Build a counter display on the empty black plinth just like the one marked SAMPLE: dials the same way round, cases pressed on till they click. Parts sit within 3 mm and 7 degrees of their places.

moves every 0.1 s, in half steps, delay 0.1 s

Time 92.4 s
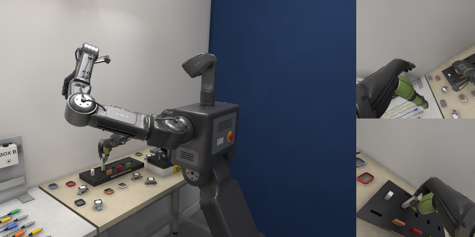C512 R403633587485598515425479562002t516534624i516559625m506545563r490543555l478542551e493578607 L393542539500600500579500439096t515512623i521394624m504394625r487393622l472396602e422538463

R504504500
R503504501
R503504501
hold
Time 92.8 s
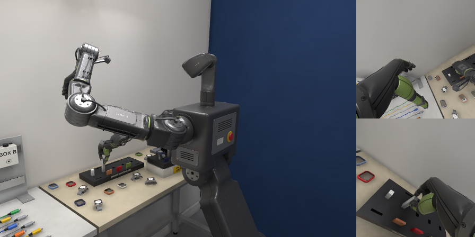C512 R403634587485598515425479562002t516534624i516559625m506545563r490543555l478542551e493579607 L393542539500600500579500439096t515512623i521394624m504394625r487393622l472396602e422538463

R504502500
Rt501514495i502487495
hold
hold
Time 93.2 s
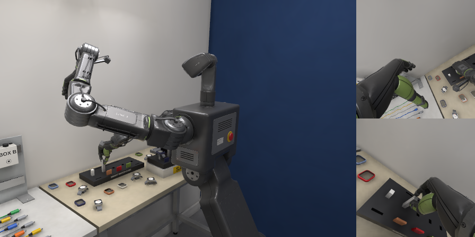C512 R403635587485598515424479562003t516534624i516558625m506545563r490543555l478542551e493579607 L393542539500600500579500439096t515512623i521394624m504394625r487393622l472396602e422538463

R503504501
R503512501
R502514499
R502510499
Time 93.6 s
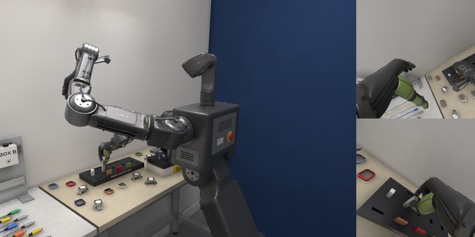C512 R403637587485598515424479562003t516534624i516558625m506545563r490543555l478542551e493580606 L393542539500600500579500439096t515512623i521394624m504394625r487393622l472396602e422538463

R503504501
hold
hold
hold
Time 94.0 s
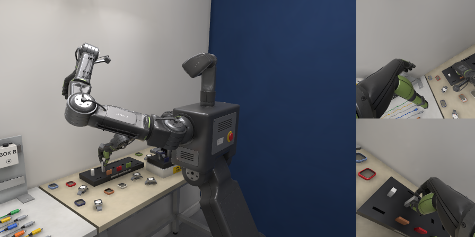C512 R403638587485598515424479562002t515534624i516558625m506545563r490543555l478542551e493581606 L394542539500600500579500439096t515512623i521394624m504394625r487393622l472396602e422538463

hold
R503500501
hold
R504500500
hold
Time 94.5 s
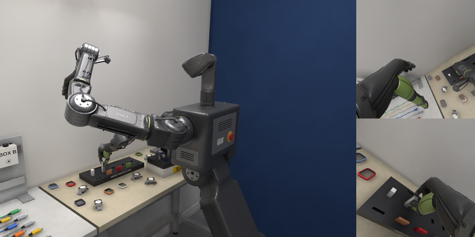C512 R403638587485598515424479562002t515535624i516558625m506545563r490543555l478542551e493581606 L393542539500600500579500439096t515512623i521394624m504394625r487393622l472396602e422538463

hold
Rt501511496i502490497
Rt500504499i500497499
Rt500499500i500501500
Rt500497500i499503500
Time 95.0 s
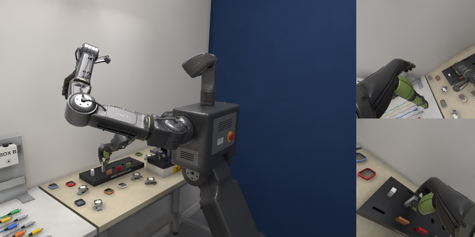C512 R403638587485598515424479562003t515534624i516560625m506545563r490543555l478542551e493581606 L393542539500600500579500439096t515512623i521394624m504394625r487393622l472396602e422538463

Rt500495500i500504500
Rt500493500i499506500m500499505r500498504l500498504
Rt500495500i500504500m500499504l500499503
Rm500499507r500498507l501498506
